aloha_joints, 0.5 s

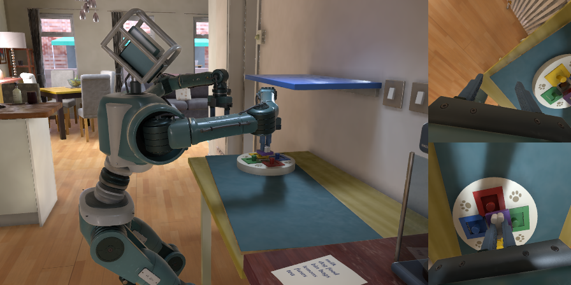R joints 96 13 -84 72 -87 98 -29, 523 -36 101, 0 0 -100, -100 4 0, 12. L joints 114 50 -96 102 -72 99 -103, 443 234 161, 0 0 -100, 43 -91 0, 70. Torso joints 318. Base. Camera -191 -1193 459, 38 89 -24, 92 -39 0
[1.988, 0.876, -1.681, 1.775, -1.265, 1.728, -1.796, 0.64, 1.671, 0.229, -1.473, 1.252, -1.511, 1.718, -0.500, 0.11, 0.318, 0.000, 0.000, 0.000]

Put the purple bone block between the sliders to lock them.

[1.987, 0.877, -1.681, 1.775, -1.265, 1.727, -1.796, 0.63, 1.659, 0.138, -1.491, 1.113, -1.536, 1.694, -0.509, 0.07, 0.318, 0.000, 0.000, 0.000]
